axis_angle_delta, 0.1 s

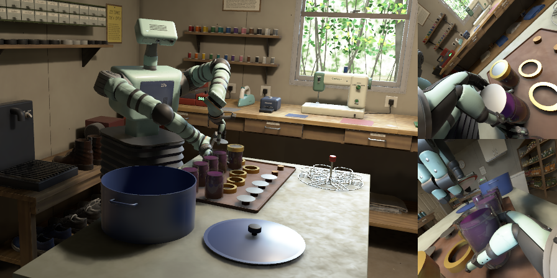R 504 62 43, 91 23 -34, 24 -97 0, 81, tips 13 -9 104, 20 88 104, 5 89 105. L 495 60 147, 0 0 -100, 61 -79 -1, 60, tips 13 -2 104, 20 -75 105, 5 -73 105. Base. Camera 1834 -1163 571, -74 64 -23, 65 76 5

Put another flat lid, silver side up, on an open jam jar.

right position: 0.0 0.0 0.0; thumb: 0.0 0.0 0.0; middle: 0.0 0.1 0.0
left position: 0.0 0.0 -1.0; gripper: 5.8; thumb: 0.0 -0.1 0.0; index: 0.0 0.1 0.0; middle: 0.0 0.0 0.0
base: 0.0 0.0 0.0
